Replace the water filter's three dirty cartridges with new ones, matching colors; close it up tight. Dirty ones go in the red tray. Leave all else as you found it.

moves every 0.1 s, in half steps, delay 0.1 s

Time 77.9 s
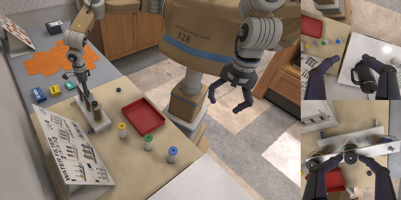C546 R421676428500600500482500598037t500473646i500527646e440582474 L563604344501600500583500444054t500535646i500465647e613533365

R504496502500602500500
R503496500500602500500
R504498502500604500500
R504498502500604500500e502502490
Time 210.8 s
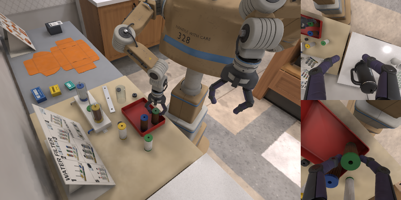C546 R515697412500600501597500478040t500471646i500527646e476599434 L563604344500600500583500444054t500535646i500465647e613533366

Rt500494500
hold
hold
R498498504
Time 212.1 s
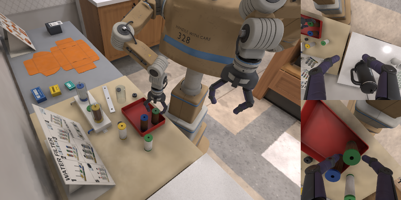C546 R514692411500600499598500478054t500464646i500535647e474595434 L563604344500600500583500444054t500535646i500465647e613533366

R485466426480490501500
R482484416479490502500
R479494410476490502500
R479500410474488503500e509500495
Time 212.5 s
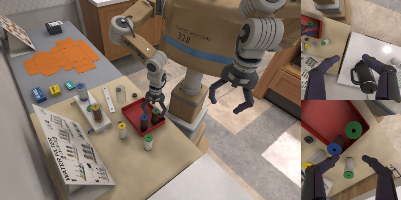C546 R511684396499599486599499485054t500464646i500535647e474590433 L563604344500600500583500444054t500535646i500465647e613533366

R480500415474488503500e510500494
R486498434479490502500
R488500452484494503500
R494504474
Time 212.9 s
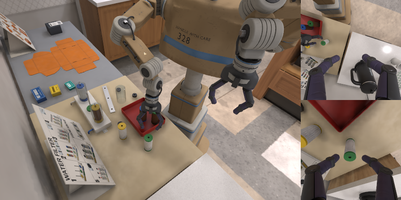C546 R507685377498595470600500493054t500464646i500535647e475590432 L563604344500600500583500444054t500535646i500465647e613533366

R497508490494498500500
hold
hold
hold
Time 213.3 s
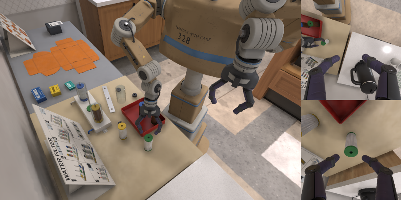C546 R506686373498594466600500495054t500464646i500535647e476591432 L563604344500600500583500444054t500535646i500465647e613533366

hold
R500512500
R500528497
R502542496
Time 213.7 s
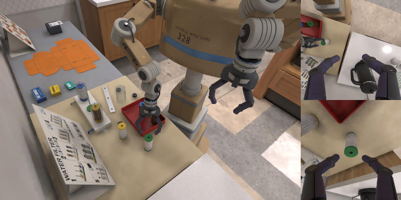C546 R506687373498594466600500495054t500464646i500535647e476592432 L563604344500600500583500444054t500535646i500465647e613533366

R502548496t500505501i500494500
R499538496t500511501i500488500
R500524497t500512500
R500510500t500504499i500494499
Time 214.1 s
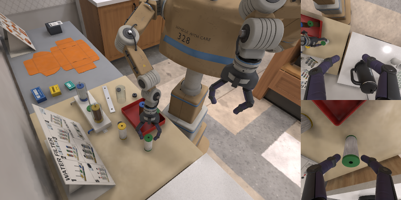C546 R506698371498594466600500495040t500471647i500528647e480600432 L563604344500600500583500444054t500535646i500465647e613533366

Rt500509497i500484495
Rt500517494i500472489
Rt500521492i500468486
Ri500469487
R500490506t500519494i500472490
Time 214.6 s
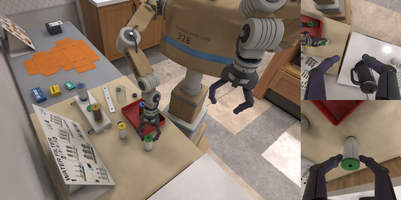C546 R506698371498594466600500495035t500473645i500525646e480600432 L563604344500600500583500444054t500535646i500465647e613533366

R500480506t500512497i500481495
R500464503t500509498i500485496
R501454502
R501458502t500511497i500483495
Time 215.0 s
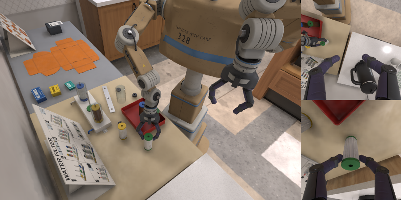C546 R506695371498594466600500495036t500473646i500526646e479598432 L563604344500600500583500444054t500535646i500465647e613533366

R500470503t500514496i500480493
R500484503t500516495i500477492
Rt500518494i500474490
Rt500520493i500471488
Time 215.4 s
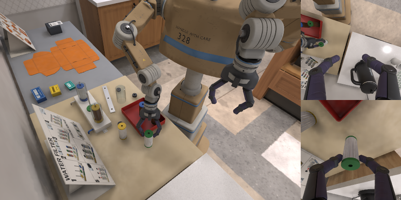C546 R506689371498594466600500495035t500473646i500525646e477594432 L563604344500600500583500444054t500535646i500465647e613533366

R500496503t500522492i500468487
R498494504
R496484508
R489472515e488476502
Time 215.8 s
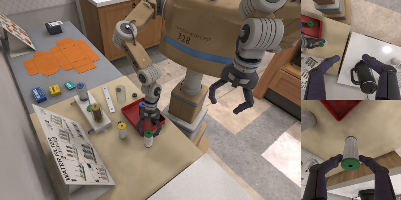C546 R506688371498594466600500495034t500474646i500525646e477593432 L563604344500600500583500444054t500535646i500465647e613533366

R470468536
R451466560
R437466574
R431464579
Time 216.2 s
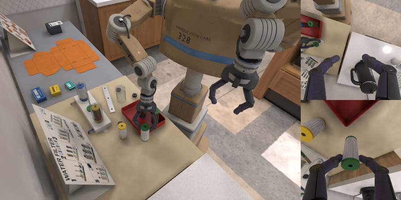C546 R500682378498594465600500495034t500474646i500525646e468588436 L563604344500600500583500444054t500535646i500465647e613533366

R429462581
R428462579e431466574
R424462574e438466581
R420462570e443472590
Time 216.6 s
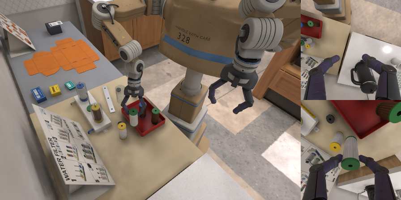C546 R485675395498594465600500495034t500474646i500525646e452581452 L563604344500600500583500444054t500535646i500465647e613533366

R416462565e452472592
R414462562
R413460558
R412460554
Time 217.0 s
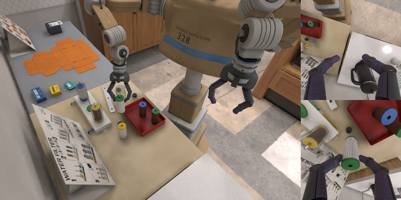C546 R467667410499594465600500495034t500474646i500525646e441575474 L563604344501600500583500444054t500535646i500465647e613533366

R412462548
R408460543
R406460537
R406462532e502488540
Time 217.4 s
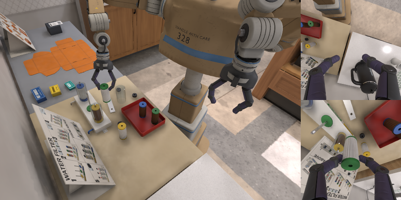C546 R446659421499594465600499495034t500474646i500525646e437573495 L563604344501600500583500444054t500535646i500465647e613533366

R407462529
R413464527
R437478519
R461494512
